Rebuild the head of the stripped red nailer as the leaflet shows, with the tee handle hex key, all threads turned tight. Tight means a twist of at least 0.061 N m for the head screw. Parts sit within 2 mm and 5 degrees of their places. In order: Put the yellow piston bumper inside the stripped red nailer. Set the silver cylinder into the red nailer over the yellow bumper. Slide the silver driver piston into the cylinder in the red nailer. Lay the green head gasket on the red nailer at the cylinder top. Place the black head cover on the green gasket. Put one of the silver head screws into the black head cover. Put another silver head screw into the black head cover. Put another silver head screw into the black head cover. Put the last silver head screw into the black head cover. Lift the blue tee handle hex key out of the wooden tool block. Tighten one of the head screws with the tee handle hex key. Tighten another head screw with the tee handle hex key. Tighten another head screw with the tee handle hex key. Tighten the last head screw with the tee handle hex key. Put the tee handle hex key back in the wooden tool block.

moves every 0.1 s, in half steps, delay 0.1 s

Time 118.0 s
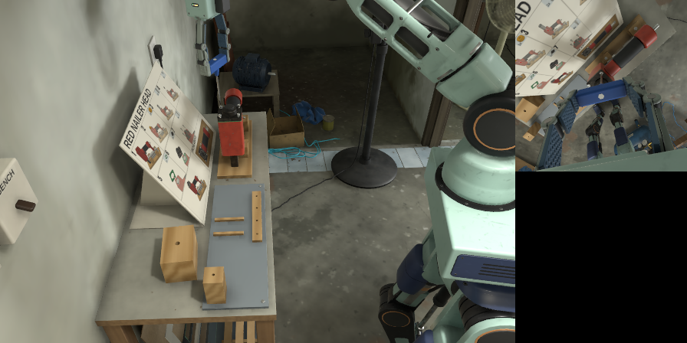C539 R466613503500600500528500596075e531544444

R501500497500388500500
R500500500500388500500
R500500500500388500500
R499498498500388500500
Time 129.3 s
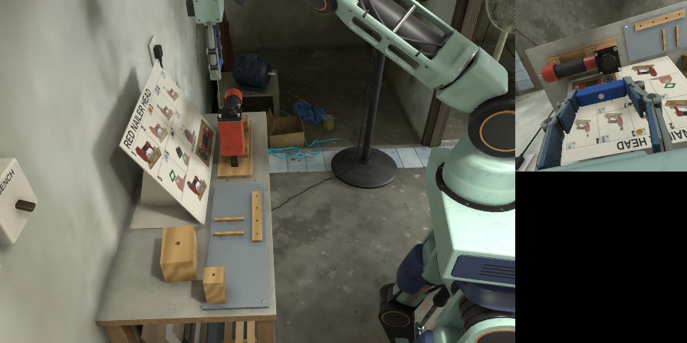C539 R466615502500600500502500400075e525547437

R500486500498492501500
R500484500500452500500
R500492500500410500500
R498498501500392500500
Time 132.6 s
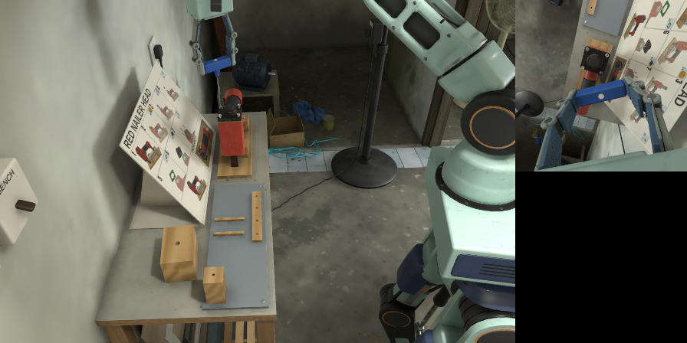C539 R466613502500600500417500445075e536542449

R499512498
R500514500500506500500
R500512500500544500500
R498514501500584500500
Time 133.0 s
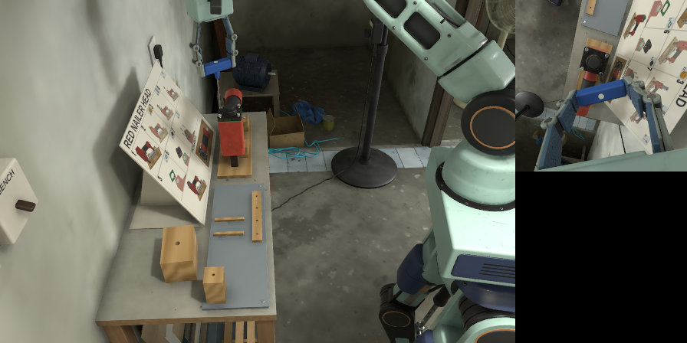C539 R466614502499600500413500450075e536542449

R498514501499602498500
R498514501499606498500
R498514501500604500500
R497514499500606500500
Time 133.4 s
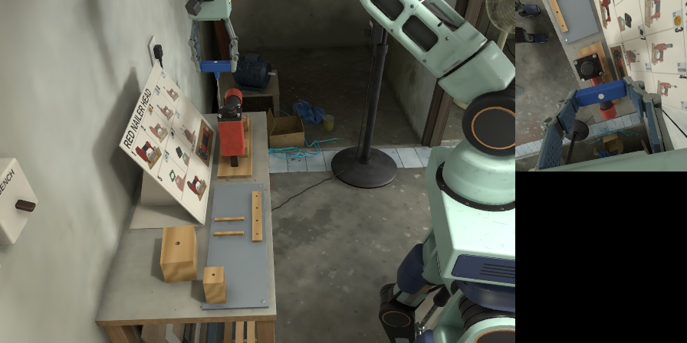C539 R466614502499600500403499524075e534542447

R498514501499606498500
R498514501499606498500
R498514501500608500500
R498514501500606500500
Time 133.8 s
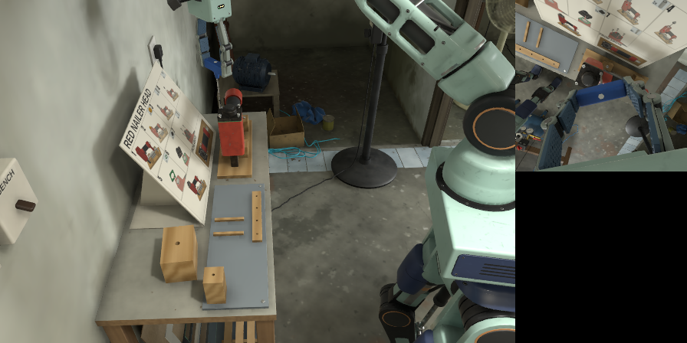C539 R466614502499600500450500586075e533543445

R498514501499606498500
R498514501497606499500
R498514501500606500500
R498514501500606500500e485508485
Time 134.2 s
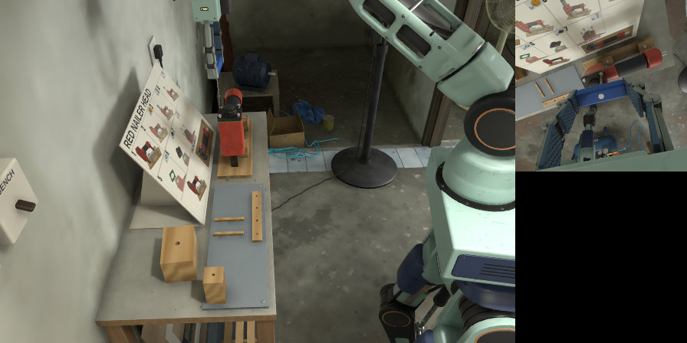C539 R466614503500600500528500596075e531544443

R498514501500606500500
R498514501500606500500
R498514501500606500500
R498514501498606501500
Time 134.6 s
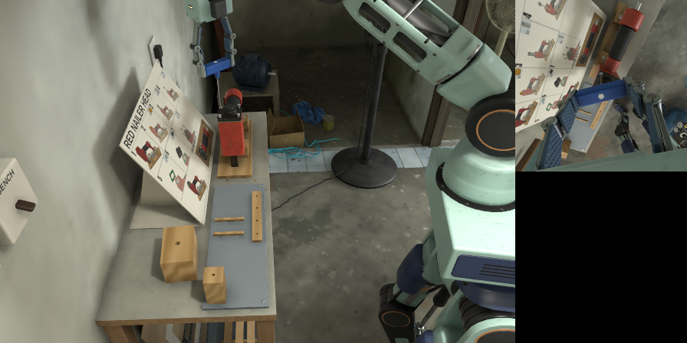C539 R466614503500600501588500547075e528545441

R498514501498606501500
R500514500500598500500
R497514499500562500500
hold
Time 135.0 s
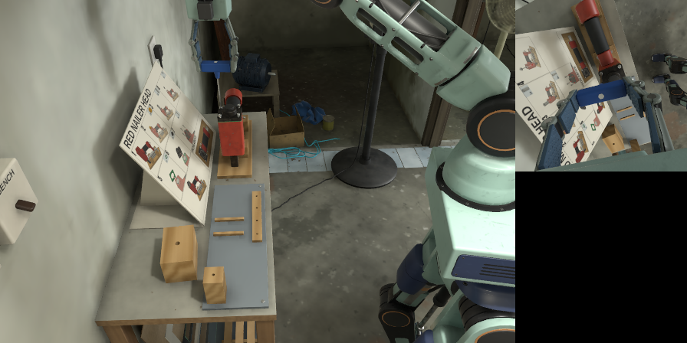C539 R466614503500600500597500476075e527546439

R498514501
hold
R498512501
R500502500
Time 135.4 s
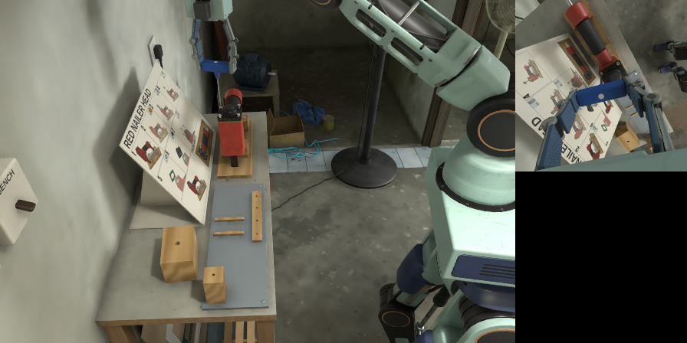C539 R466614503500600500596500472075e527546439

R500492500
R500490500500498500500
R501492502500494500500
hold
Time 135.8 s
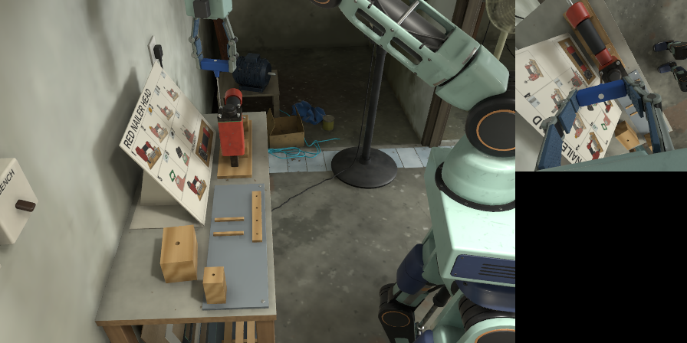C539 R466613503500600500596500473075e527546440

hold
hold
R499504498
R499508498
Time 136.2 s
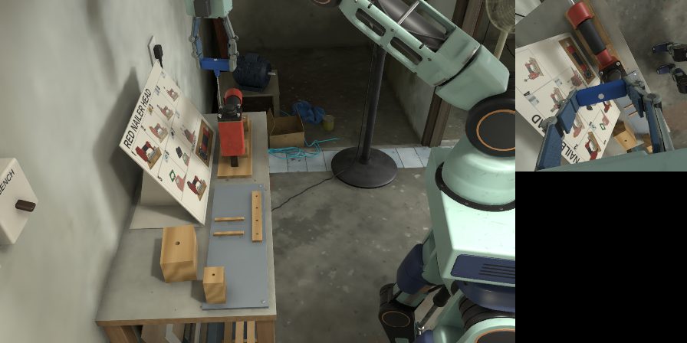C539 R466613503500600500597500475075e527546440

R499512498
R500514500
R500510500
hold
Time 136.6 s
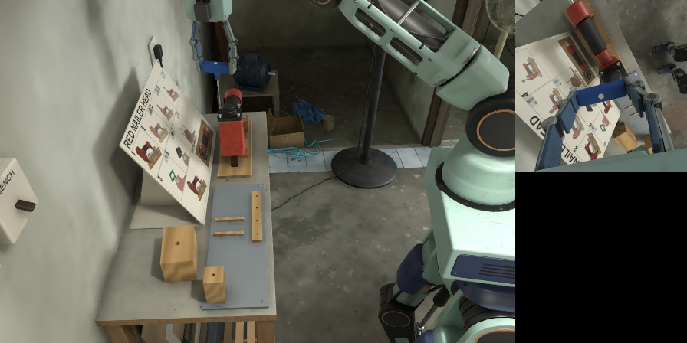C539 R466615503500600500597500475075e527546439

hold
R498514501500518500500
R500520500500536500500
R498528501500544500500
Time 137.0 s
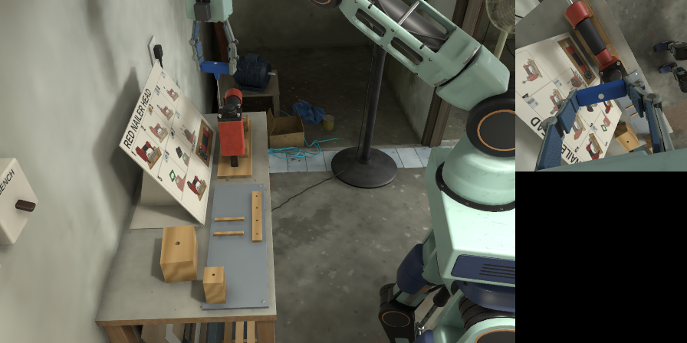C539 R466615503500600500594500466075e527546439

R498534501500546500500
R498534501499546498500
R496536502499544498500
R496534502499544498500
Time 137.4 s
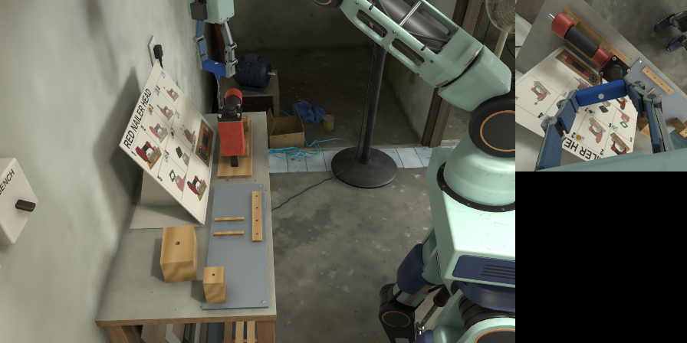C539 R466615502499600501577501436075e526546438

R498534501499546498500
R498534501497546499500
R498534501497544499500
R496534502499534498500
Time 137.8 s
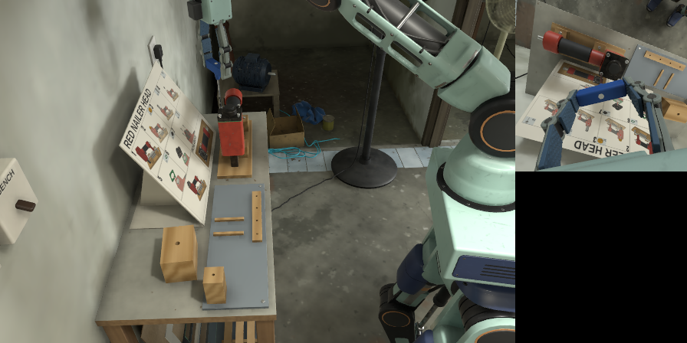C539 R466615502499600500552501415075e525546437

R495504503500488500500
hold
R497504504
hold
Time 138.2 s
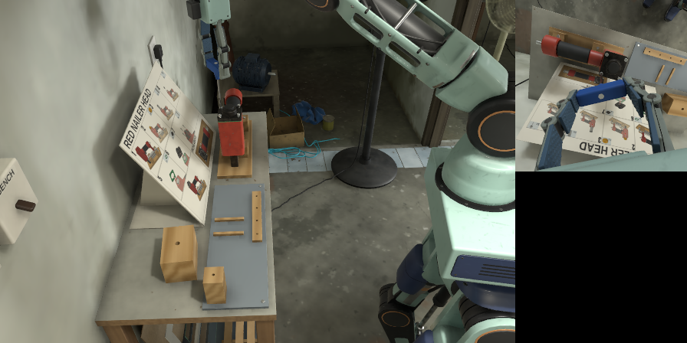C539 R466615503500600500553500415075e526547438

hold
R496496500502500499500
R496490500502492499500
R496482502502454499500
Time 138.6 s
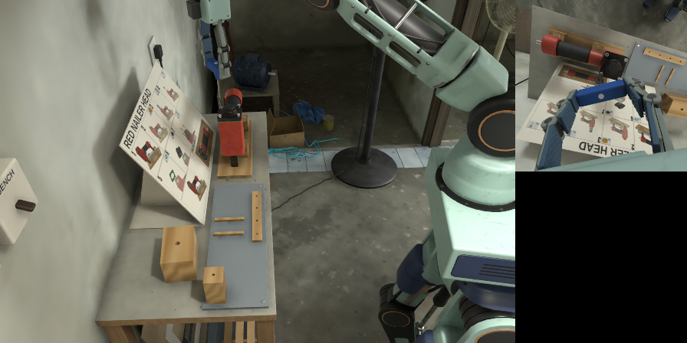C539 R466615503500600500554500416075e525547438

R498478501501414502500
R500484500500396500500
R502484499499390498500
R506486495499392498500
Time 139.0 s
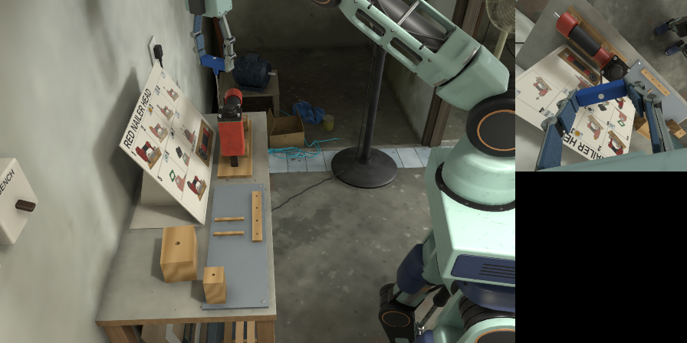C539 R466611503500600501594500466075e528545440

R512488489499392498500
R516492483500392500500
R518496482500394500500
R519500481499390498500
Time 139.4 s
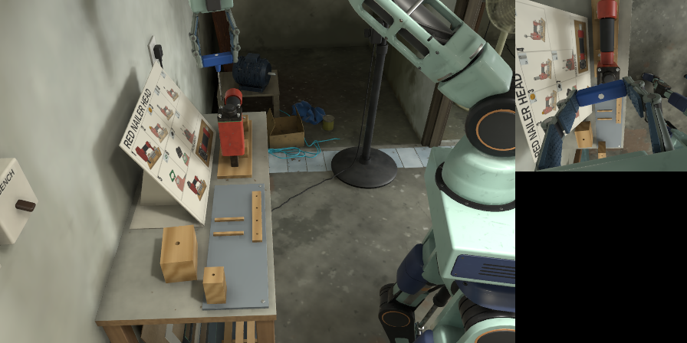C539 R468609500499600501589500546075e532538438

R518500482499392498500
R518500482499394498500e520472487
R519500481499392498500
R521500480499392498500
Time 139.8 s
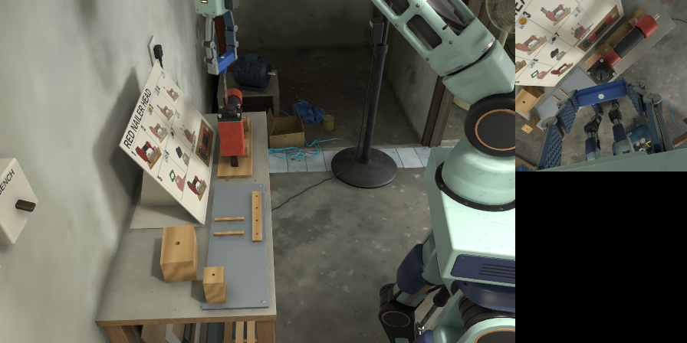C539 R472609496500600500527500596075e537531436

R520500483500390500500
R518502484500392500500
R517504484499392498500
R512510489499392498500
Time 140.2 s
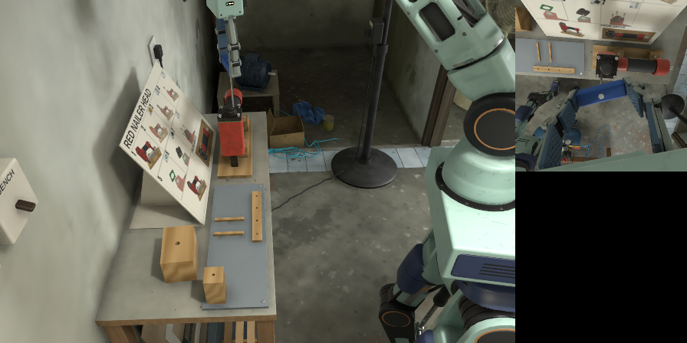C539 R477609492500600500446499584075e544526436

R508514494500392500500
R503516496500390500500
R502512499500400500500
R500508500500438500500
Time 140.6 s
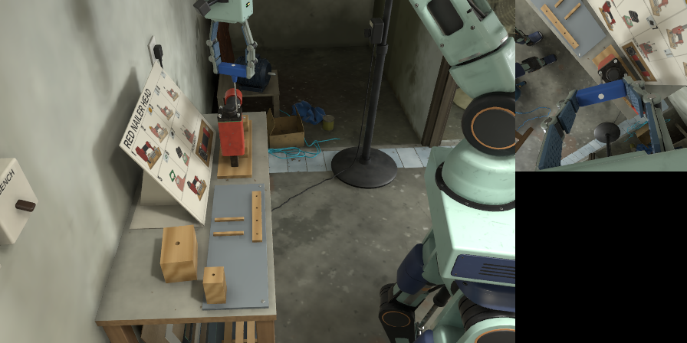C539 R478612491500600500402500518075e547525439

R500502500500478500500
hold
hold
R503500501
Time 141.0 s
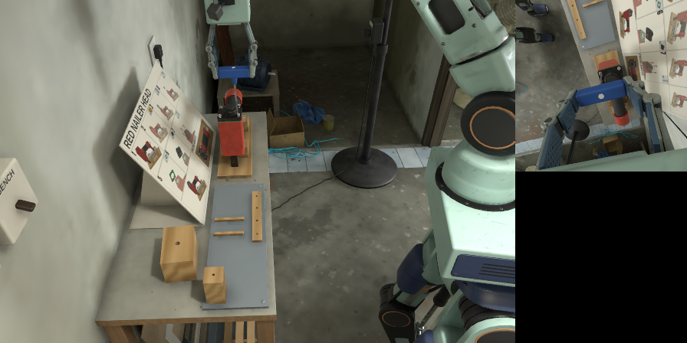C539 R478613491500600500400500499075e547525439

R504500500
hold
R502502499
R500508500
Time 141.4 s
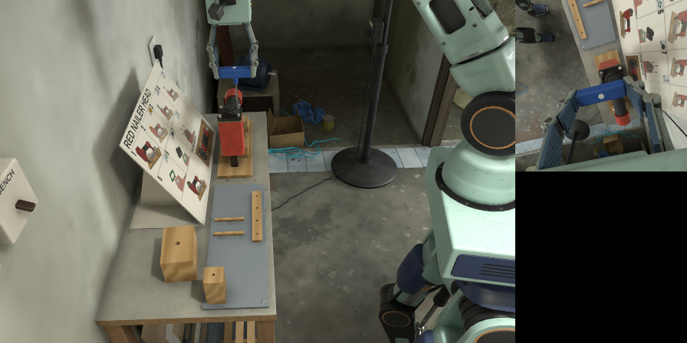C539 R479613491500600500400500500075e548525439

R500512500500506500500
R500510500500546500500
R498510501500588500500
R498510501500610500500
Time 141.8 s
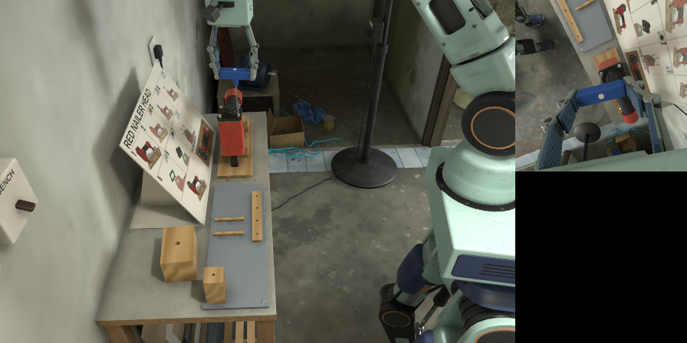C539 R479614491500600500405500532075e546525438

R498510501500614500500
R498510501500612500500
R498510501500610500500
R498510501500612500500
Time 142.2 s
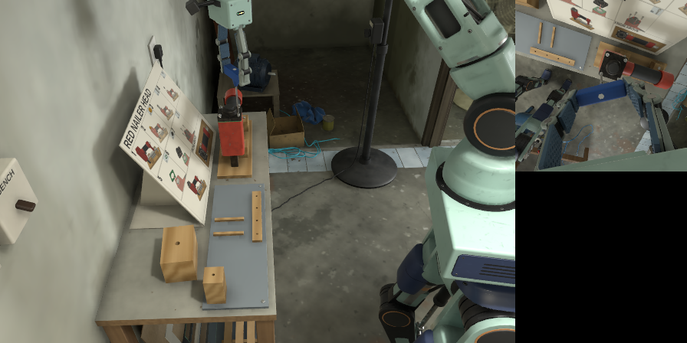C539 R479614491500600500462500592075e543525435

R498510501502612499500
R498510501502612499500e479506477
R501510502500610500500e479506477
R501510502501612502500
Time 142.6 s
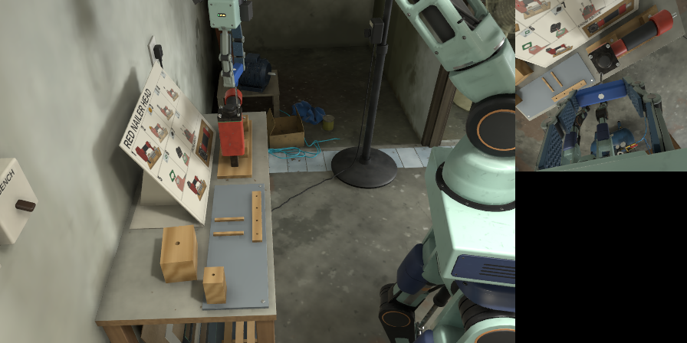C539 R478614491500600500544500590075e539526430

R500510500502612499500
R498510501502612499500
R501510502500610500500
R501510502500610500500
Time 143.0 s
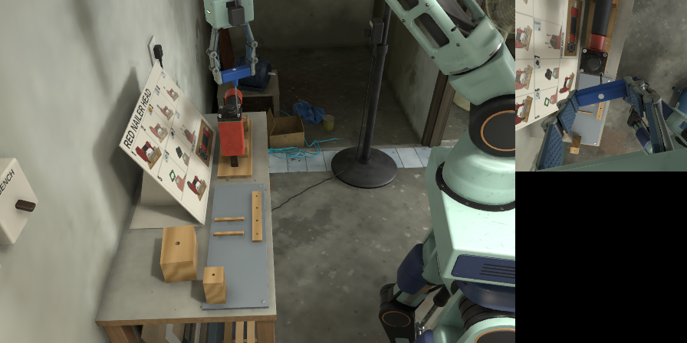C539 R478614491500600500596500527075e536528427

R500510500500612500500
R500510500502614499500
R500510500502614499500
R500510500500610500500
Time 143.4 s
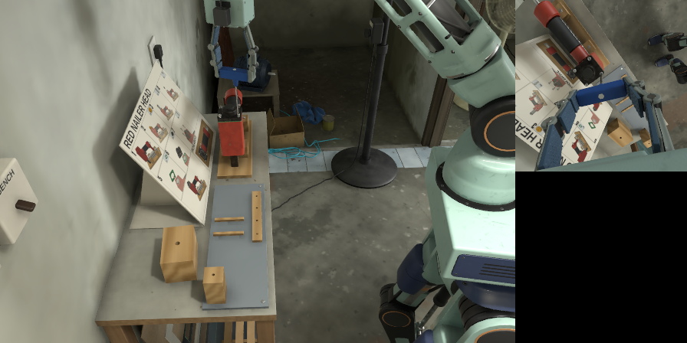C539 R479614491500600500584500445075e532530423

R500510500500610500500
R501510497502612499500e476518476
R499510498502612499500e475520477
R499510498500610500500e476520481
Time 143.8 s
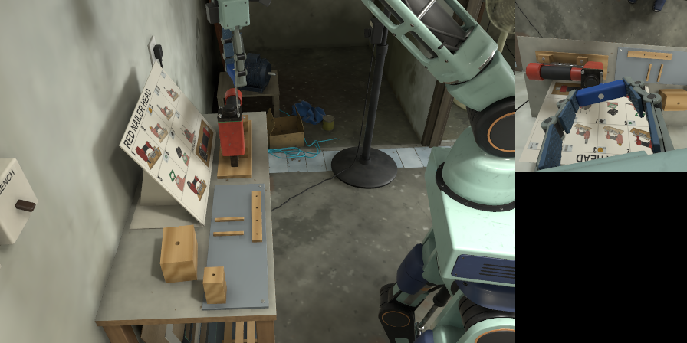C539 R479614491500600501515501401075e529533419

R500510500500612500500
R499510498500612500500
R499510498499604498500
R499510498499566498500
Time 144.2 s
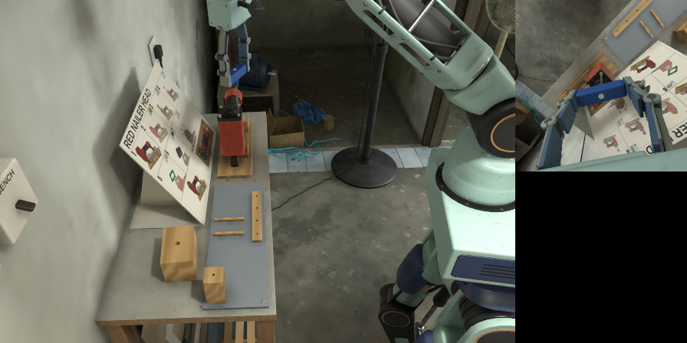C539 R479614491499600500438500421075e525536416

hold
hold
hold
R498498501
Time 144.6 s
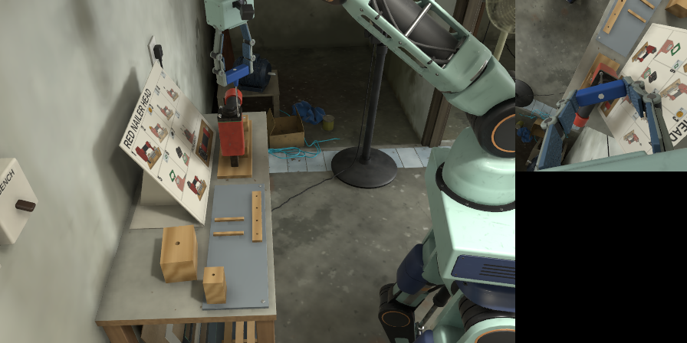C539 R479614491500600501430500428075e524537416

R498488501499494498500
R498486501500452500500
R503486501501406502500
R503492501500388500500
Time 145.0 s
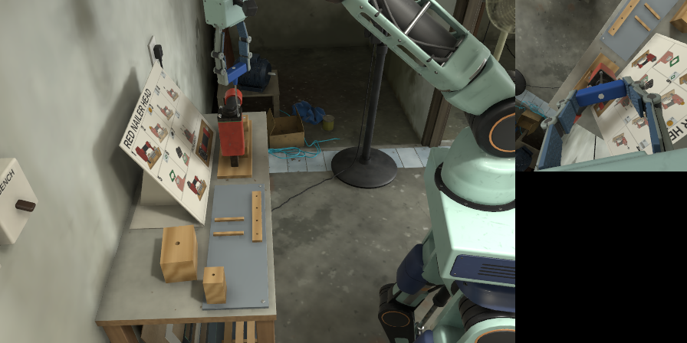C539 R479612491500600501461501408075e526535417

R501500502499386498500
R498502501500384500500
R500500500498386501500
R500498500500386500500e515488515
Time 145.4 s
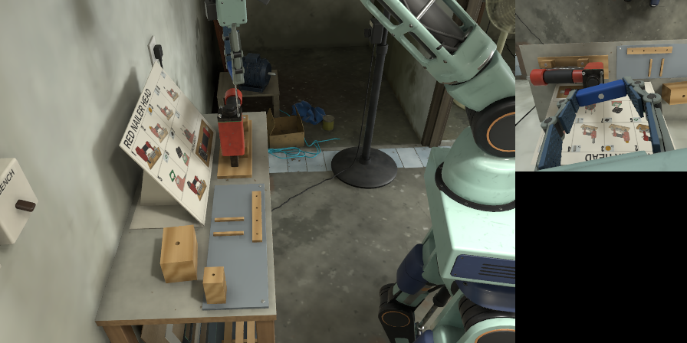C539 R479612491500600500545500411075e531531421

R498500501499384498500
R498500501499382498500
R501500502500382500500
R500500500498386501500
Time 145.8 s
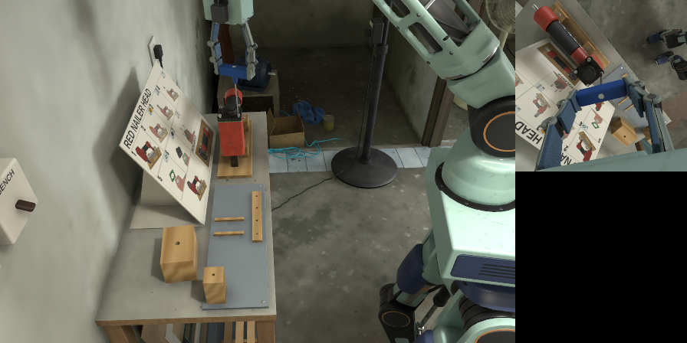C539 R479612492500600500598500479075e534529425

R499498498500384500500
R497500499500384500500
R499500498499386498500
R500500500499382498500
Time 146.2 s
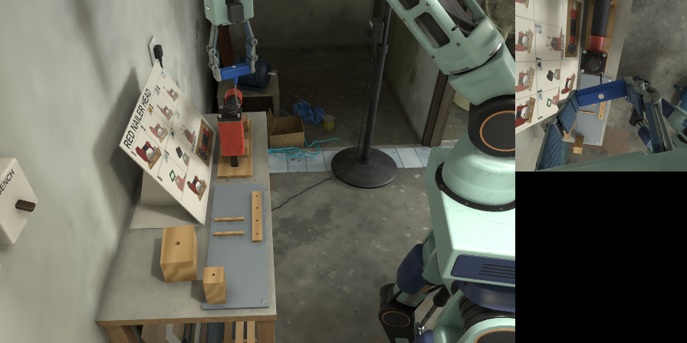C539 R478612491500600500578500562075e538527429

R500500500500384500500e511496512
R499500498500384500500
R499500498500384500500
R500500500499384498500
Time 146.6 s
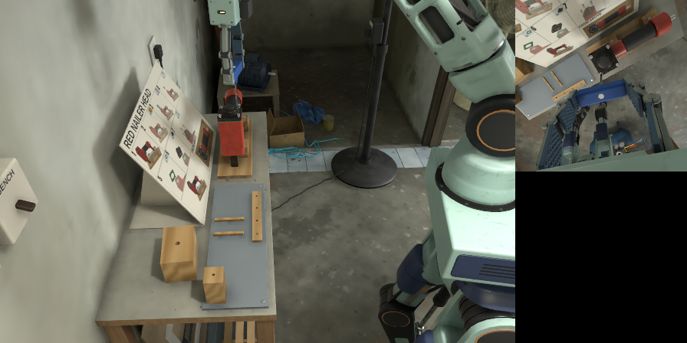C539 R478612491500600500501500600075e541526432

R502498499499384498500
R502500499500384500500
R502500499500384500500
R500500500500382500500
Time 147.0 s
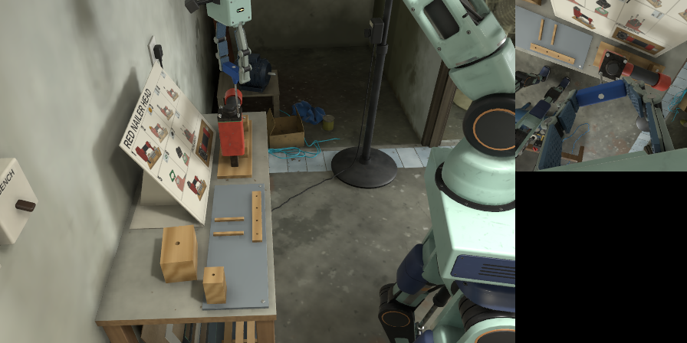C539 R478612491500600500423500564075e545525436

R500500500500384500500
R502500499500384500500
R502500499499386498500
R501500502499384498500
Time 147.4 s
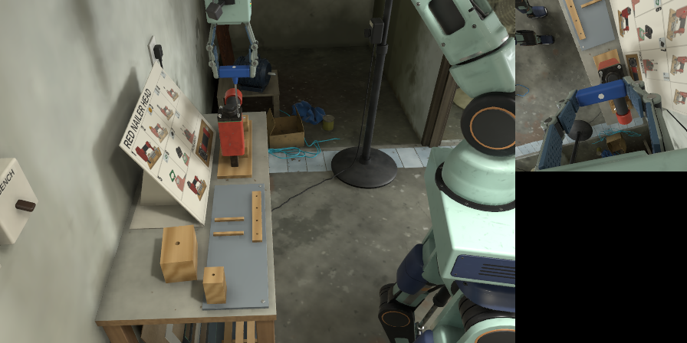C539 R479612491500600500402500480075e548525440

R501500502500392500500
R502500499500420500500
R502498499500452500500
R500500500500480500500
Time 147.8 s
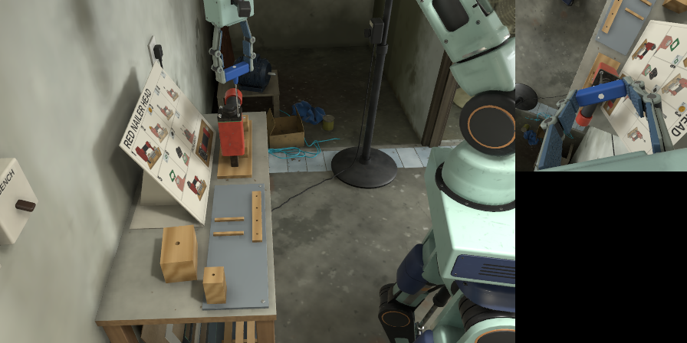C539 R479612491500600501431501428075e551525443

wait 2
R500500500500500500500
hold
R499500498500498500500
R499504498
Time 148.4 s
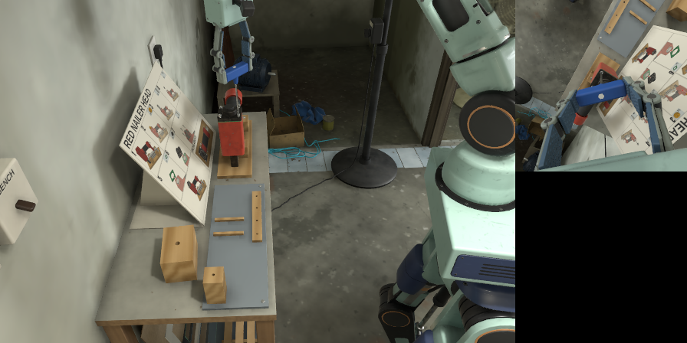C539 R479613491500600501433500426075e551525443

R499510498
R500512500498508501500
R500510500498550501500
R497510499500594500500
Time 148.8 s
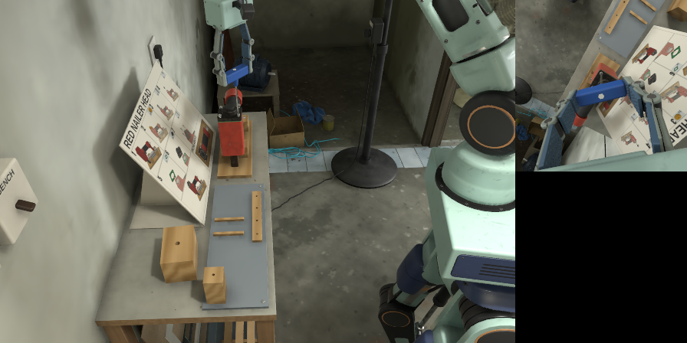C539 R479614491500600500428500430075e550525443

R496510497500614500500e478500475
R497510499500616500500e478500475
R497510499500618500500
R497510499500618500500
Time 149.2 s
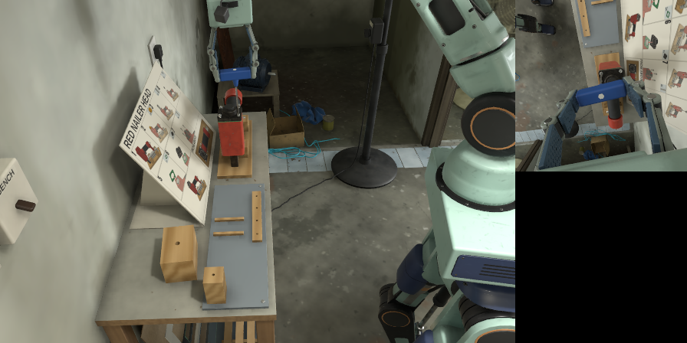C539 R479614491500600500400500507075e546525438

R497510499500618500500
R497510499500618500500
R497510499500616500500
R498510501501618502500
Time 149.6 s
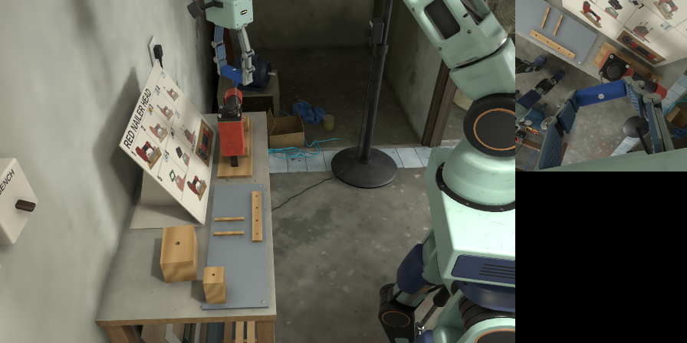C539 R478614491500600500443500582075e543526434

R498510501501618502500
R498510501500618500500
R496510502500616500500
R498510501500618500500
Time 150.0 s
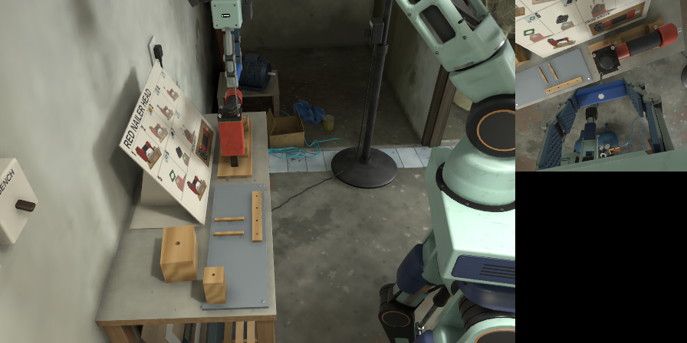C539 R478614491500600500529500596075e539527431

R498510501501618502500
R500510500501616502500
R498510501500616500500
R498510501500616500500e476512476
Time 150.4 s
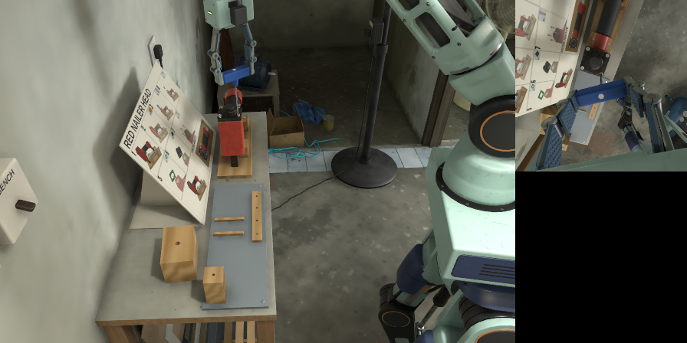C539 R478614491500600500592500538075e536528427

R500510500502618499500
R499510498502618499500
R500510500500616500500
R500510500500618500500
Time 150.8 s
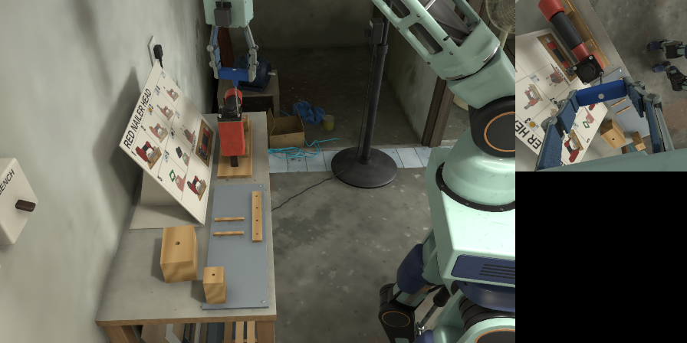C539 R478614491500600500588500453075e531531423

R499510498502620499500
R499508498502610499500
R499508498500566500500
R500508500500524500500
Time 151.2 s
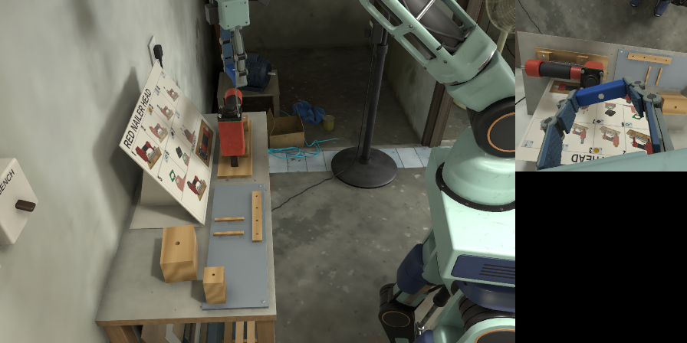C539 R479614491500600500526500403075e528533420

hold
hold
R500496500
R498486501500492500500
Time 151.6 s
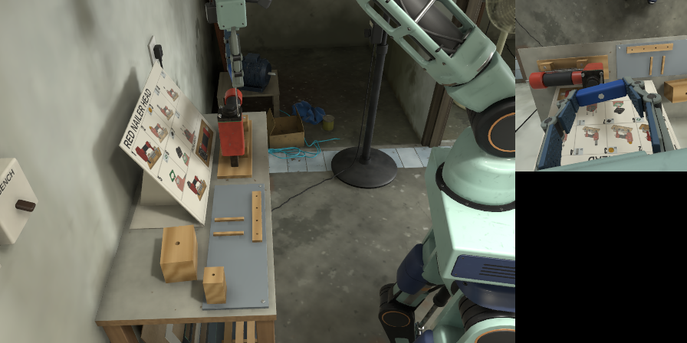C539 R479614491500600500521500402075e528533419

R498482501500452500500
R500484500498410501500
R503496501498390501500
R499502503500388500500e514490513
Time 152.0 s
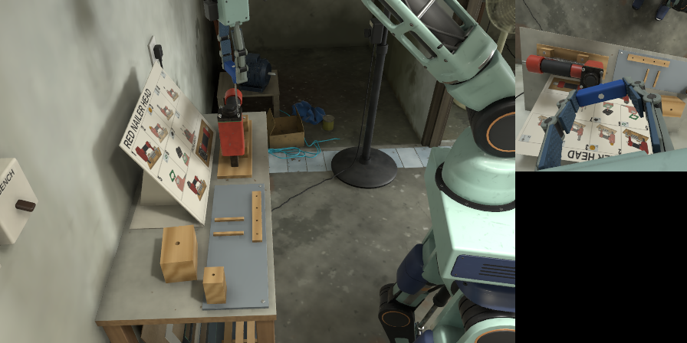C539 R479612491500600500563500422075e532530422

R498500501500390500500
R499500498500390500500
R500500500500388500500
R498500501500388500500
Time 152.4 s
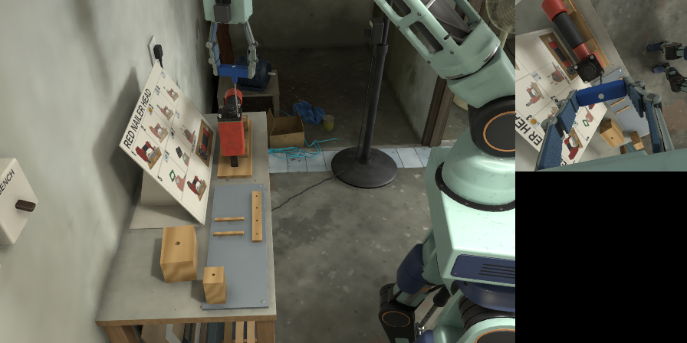C539 R478612491500600500600500496075e535528425

R497500499499388498500
R499500498499388498500
R500500500500390500500
R500498500498390501500
